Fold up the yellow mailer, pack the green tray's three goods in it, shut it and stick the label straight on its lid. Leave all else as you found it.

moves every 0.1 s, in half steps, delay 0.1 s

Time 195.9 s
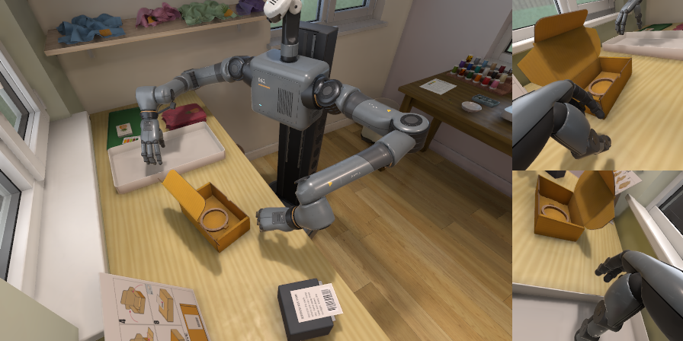C543 R395666455501600500501500400090t517493624i528600625m506600625r483599621e416639561 L505676377493590543600507501015t517476624i525431625m506456575r487460567e602610401

R405504580500532500500
R409504583501534502500
R411506585503536501500
R414506588502536499500
R415506590500538500500
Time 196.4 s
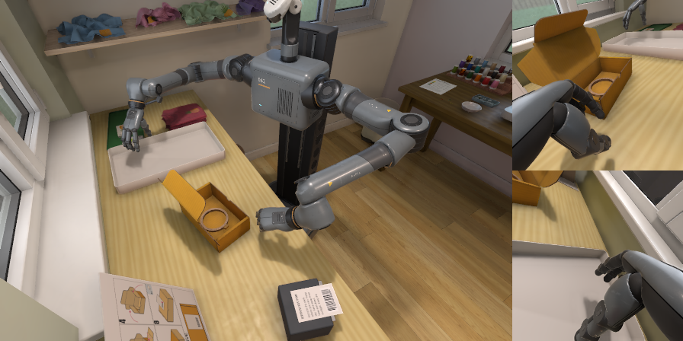C543 R371667476501600500470500405090t517493624i528600625m506600625r483600621e422635574 L505676377493590543600507501015t517476624i525431625m506456575r487460567e602610401

R416506592501540502500
R418508593503538501500
R421508594503538501500e513492519
R421508594501538502500
R422508596501540502500
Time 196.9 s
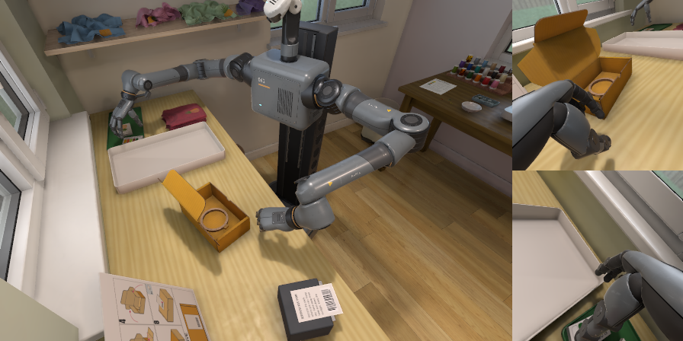C543 R348669501500600500438500421090t517493624i528600625m506600625r483600621e426635581 L505676377493590543600507501015t517476624i525431625m506456575r487460567e602610401

R422510596502540499500
R422508596502538499500
R420508597501538502500
R426508590501536502500
R454504557501522502500
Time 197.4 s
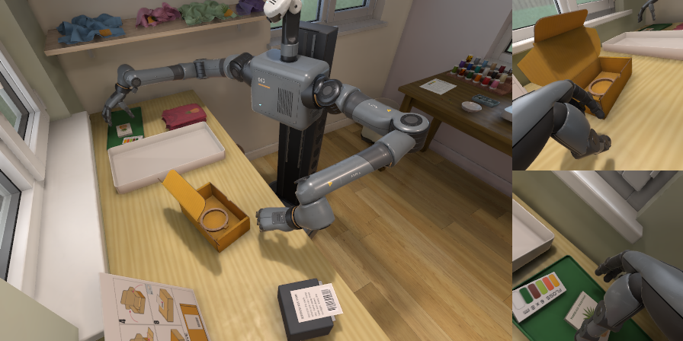C543 R326671527500600499414500448090t517493624i528600625m506600625r483600621e427634581 L505676377493590543600507501015t517476624i525431625m506456575r487460567e602610401

R483500519501508502500 L500500500
hold
hold
hold
hold
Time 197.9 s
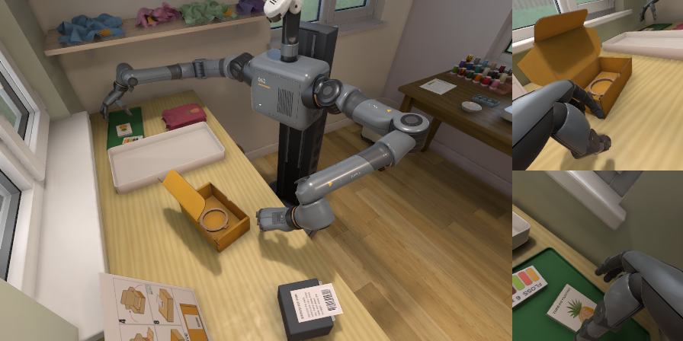C543 R322671532500600499411499454090t517493624i528600625m506600625r483600621e425634580 L505677377493590543600507501015t517476624i525431625m506456575r487460567e602610401

R500536500i500501500m500501500r500501500e502508499
R498570501502502499500e502518495
R499576503
R499562503
R501550502
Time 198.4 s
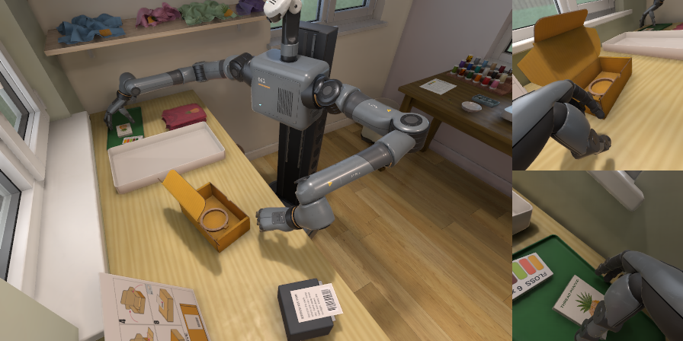C543 R322684532500600500411500455091t517493624i529601625m506600625r483600621e426637579 L505676377493590543600507501015t517476624i525431625m506456575r487460567e602610401

R500540500
R500522500
hold
hold
hold
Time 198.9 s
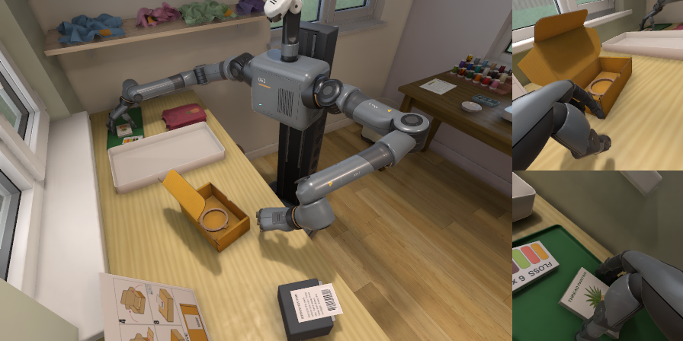C543 R322690532499600500411499455091t517493624i529601625m506600625r483600621e427641578 L505676377493590543600507501015t517476624i525431625m506456575r487460567e602610401

Rt500504500i500495500m500495500r500495500
R500502500
Rt500504500i500496500m500495500r500495500
Rt500503500i500496500m500494501r500495500
Rt500504500i500496500r500495500
Ri500496500m500495500r500495500
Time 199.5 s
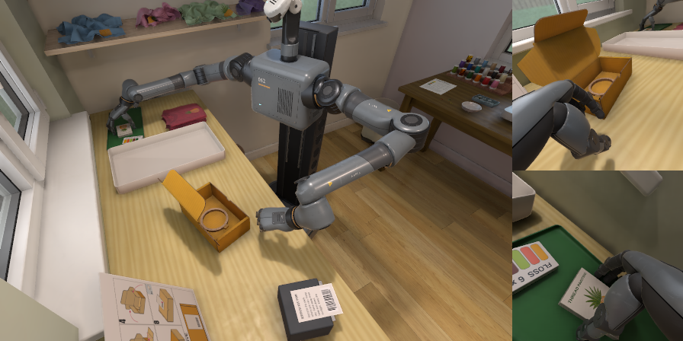C543 R322690532499600500411499455080t517499624i528594625m506596625r483593621e426641578 L505676377493590543600507501015t517476624i525431625m506456575r487460567e602610401

Rt500503500i500496500m500495500r500495500
Rt500503500i500496500m500495500r500495500
Rt500503500i500496500m500495500r500495500
Rt500503500i500496500m500495500r500495500
Rt500498500i500496500m500495500r500499500
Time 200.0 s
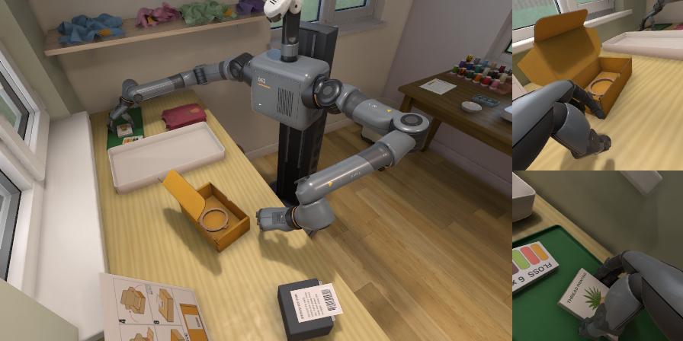C543 R322690532499600500411499455070t517503624i527588625m506591624r484586621e426641578 L505676377493590543600507501015t517476624i525431625m506456575r487460567e602610401

Ri500495500m500495500
Rm500495500r500501500
Rt500499500i500495500m500495500
R501502502t500499500i500501500m500495500
Ri500501500m500495500
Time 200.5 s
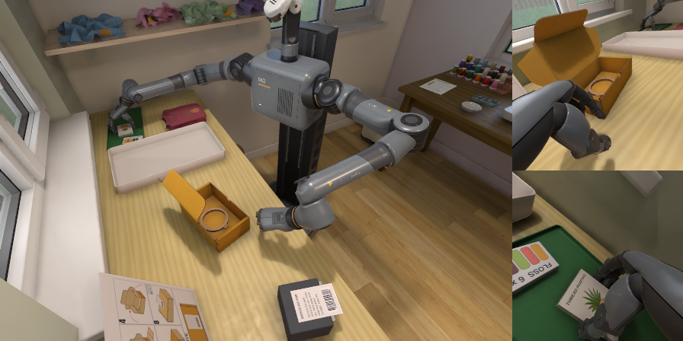C543 R322690532499600500411499455068t517500624i527585625m506584624r484586621e426641578 L505676377493590543600507501015t517476624i525431625m506456575r487460567e602610401

Rt500502500i500499500m500501500r500499500
Rt500507500i500496500m500501500
Rt500509501i500494500m500501500
Rt500507501m500498500r500499500
Ri500494500m500496500
Rr500499500
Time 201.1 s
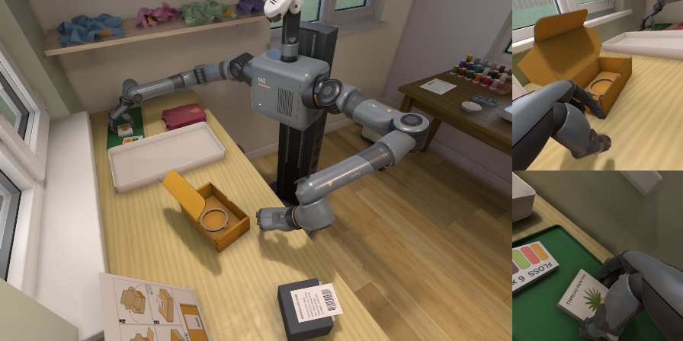C543 R322690532499600500411499455066t517502624i527584625m506584624r484585621e427641578 L505676377493590543600507501015t517476624i525431625m506456575r487460567e602610401

Rr500499500
Rt501507500r500499500
R501500502
R501498502
R500492500
R500480500
R501464497500498500500
R506442494500492500500
